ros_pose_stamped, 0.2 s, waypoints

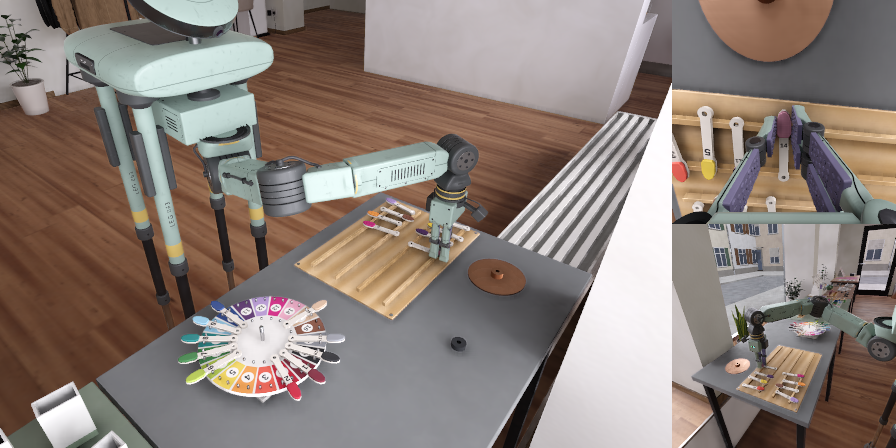R 724 250 28, 0 0 -100, 22 -98 0, 17. Base. Camera 1204 -535 690, -61 57 -55, 68 73 -1
pose: {position: {x: 0.7244, y: 0.2498, z: 0.0282}, orientation: {x: -0.994, y: -0.109, z: 0.001, w: 0.000}}
gripper: {position: 0.0167}
base: {forward: 0.0000, left: 0.0000, turn_left: 0.000}

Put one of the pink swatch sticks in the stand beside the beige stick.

pose: {position: {x: 0.7233, y: 0.2487, z: 0.0395}, orientation: {x: -0.994, y: -0.114, z: 0.000, w: 0.001}}
gripper: {position: 0.0119}
base: {forward: -0.0001, left: 0.0000, turn_left: 0.000}
